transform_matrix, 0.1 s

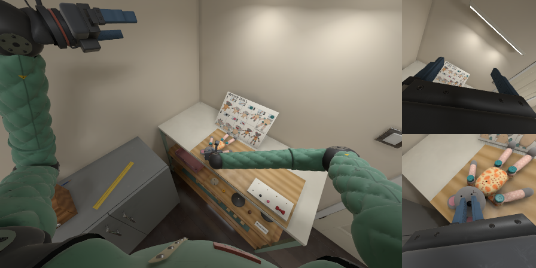R 701 -20 873, 77 13 -62, 17 -99 0, 13. L 578 248 1558, 76 -64 -7, -58 -73 37, 110. Base. Camera 143 9 1618, 69 5 -72, 7 -100 0
right matrix: 0.613 0.165 0.772 0.701 0.104 -0.986 0.129 -0.020 0.783 0.001 -0.622 0.873; gripper: 0.013
left matrix: 0.290 -0.575 0.765 0.578 0.245 -0.728 -0.641 0.248 0.925 0.373 -0.070 1.558; gripper: 0.110
base: 0.000 0.000 0.000

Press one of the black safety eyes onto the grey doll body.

right matrix: 0.611 0.165 0.774 0.702 0.104 -0.986 0.128 -0.020 0.784 0.003 -0.620 0.873; gripper: 0.000
left matrix: 0.290 -0.576 0.764 0.580 0.244 -0.728 -0.641 0.248 0.925 0.372 -0.071 1.558
